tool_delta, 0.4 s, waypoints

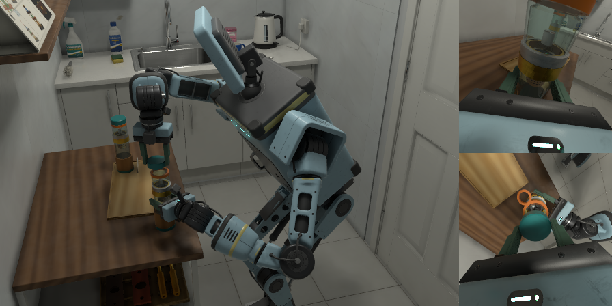R -241 679 1227, 0 100 0, 99 0 -15, 59. L -242 832 1246, -65 15 74, 75 1 66, 58. Base. Camera 939, -1 47 88, 100 2 0

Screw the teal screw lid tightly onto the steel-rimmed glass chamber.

R488505505501499498489 L496501502500498501489 B500500500
